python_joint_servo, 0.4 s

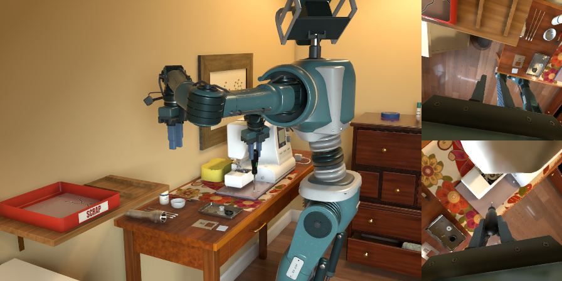R joints 89 41 -111 134 -112 89 -56, 315 -181 951, 12 -24 -96, -49 -86 15, 25. L joints 91 77 -79 123 97 -99 46, 358 328 1095, 1 -1 -100, 1 -100 1, 24. Torso joints 469. Base. Camera -365 1397 1382, 48 -85 -21, -87 -49 -2
right.servo_j([1.560, 0.724, -1.940, 2.340, -1.947, 1.561, -0.974])
right.gripper.move(0.025)
left.servo_j([1.587, 1.347, -1.378, 2.139, 1.686, -1.736, 0.808])
left.gripper.move(0.024)
torso.move(0.469)
base.move(0.000, 0.000, 0.000)

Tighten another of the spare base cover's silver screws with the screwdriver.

right.servo_j([1.450, 0.762, -1.838, 2.343, -1.990, 1.626, -0.106])
right.gripper.move(0.000)
left.servo_j([1.584, 1.346, -1.380, 2.138, 1.683, -1.734, 0.808])
left.gripper.move(0.025)
torso.move(0.470)
